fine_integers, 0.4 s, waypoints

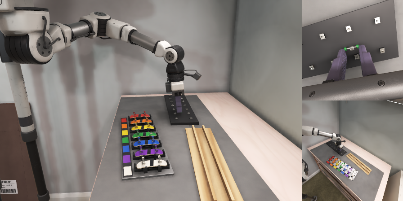R 739 108 47, 10 -1 -99, -19 -98 -1, 24. Base. Camera 500 -749 375, 13 94 -31, 99 -15 -2
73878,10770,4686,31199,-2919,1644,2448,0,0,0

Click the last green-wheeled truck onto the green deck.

73548,10766,4307,30054,-2884,7002,47,-9,-22,-1
